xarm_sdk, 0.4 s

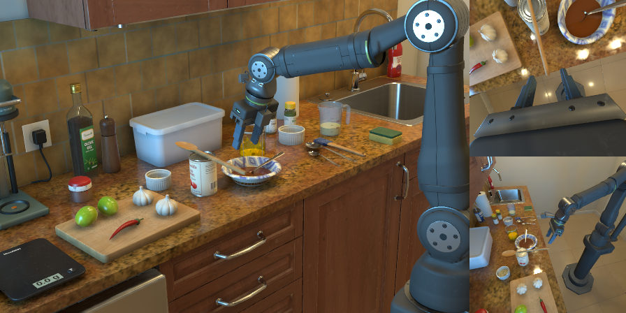R 540 100 196, 36 -1 -93, -5 -100 -1, 50. Camera -546 1115 725, 69 -62 -36, -68 -74 -3
arm.set_servo_cartesian([540.2, 100.1, 195.5, -179.2, -21.4, -3.1])
arm.set_gripper_position(385)

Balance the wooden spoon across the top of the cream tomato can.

arm.set_servo_cartesian([538.4, 99.4, 195.0, -179.3, -21.1, -3.1])
